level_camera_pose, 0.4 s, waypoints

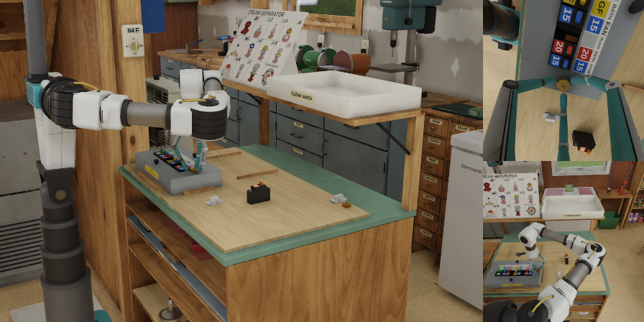R -168 595 1844, 0 100 0, 97 0 25, 34, tips 0 -24 200, 20 12 199, -20 12 199. Base. Camera 1558, 0 30 95, 100 1 0
R458649711500600500597500525034t500500500i500500500m500500500 B500500500

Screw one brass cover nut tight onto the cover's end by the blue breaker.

R458650711500600500516500599027t500504500i499499500m501499500
